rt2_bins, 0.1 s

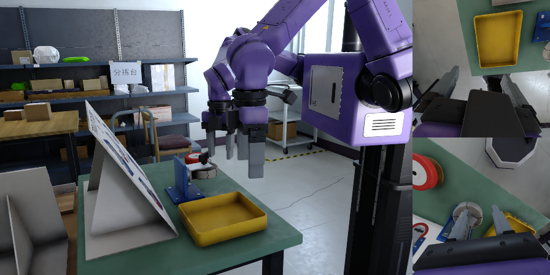R 463 75 111, 1 1 -100, -86 52 0, 46. L 435 304 165, 0 0 -100, 0 -100 0, 94. Camera 575 875 385, -9 -96 -27, -99 10 -3

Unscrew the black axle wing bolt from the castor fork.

0 136 130 128 128 128 120 131 128 128 128 128 128 128 0
